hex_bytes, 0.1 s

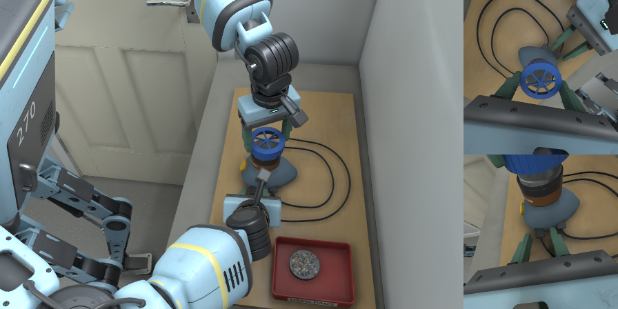R 22 700 456, 8 61 79, 99 0 -10, 38. L 50 591 520, 0 100 0, -94 -1 -34, 75. Base. Camera 1552, -3 77 63, 100 4 0

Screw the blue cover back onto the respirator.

800800800800800800FFF800800800800800800668800800800
